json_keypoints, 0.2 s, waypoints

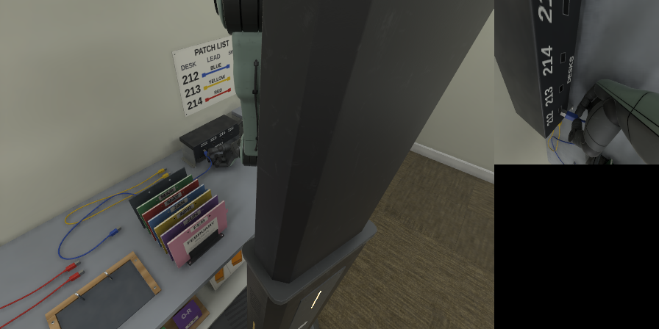R 521 -37 862, 22 97 6, 26 0 -97, 0, tips 22 44 128, 24 69 132, 8 54 76, -14 52 67. Base. Camera -260 237 1552, 63 -39 -67, -53 -85 0
{"arm": {"points": [494.4, -153.7, 854.6, 518.1, -36.9, 871.6, 523.4, -36.9, 852.3], "thumb": [21.9, 43.7, 127.8], "index": [24.5, 68.6, 131.5], "middle": [8.2, 53.9, 75.8], "ring": [-13.6, 51.6, 67.0]}, "base": [0.0, 0.0, 0.000]}

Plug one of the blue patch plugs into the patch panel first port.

{"arm": {"points": [504.6, -159.6, 864.8, 519.2, -40.4, 874.6, 522.9, -41.0, 854.8], "thumb": [26.8, 65.7, 114.8], "index": [28.4, 47.5, 118.6], "middle": [8.2, 53.9, 75.9], "ring": [-13.6, 51.5, 67.0]}}
